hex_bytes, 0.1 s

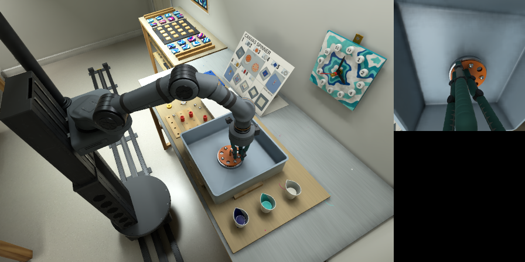R 116 864 550, 0 100 0, -31 0 -95, 22. Base. Camera 1737, -7 77 63, 100 9 0

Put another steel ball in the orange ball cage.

800800800800800800C4B800800800
